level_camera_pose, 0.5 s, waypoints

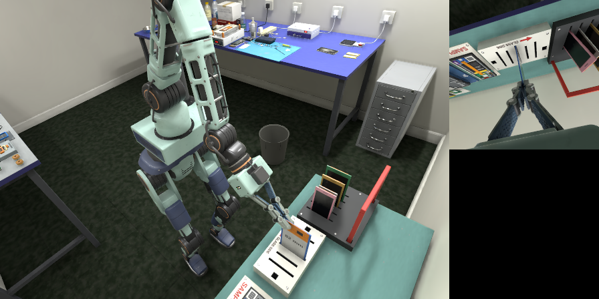R 98 607 365, 55 68 -49, 67 0 74, 2. Base. Camera 746, -7 67 74, 99 10 0
R524652341555568451567500574002 B500500500

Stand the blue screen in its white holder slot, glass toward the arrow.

R524652342554568451567500574017
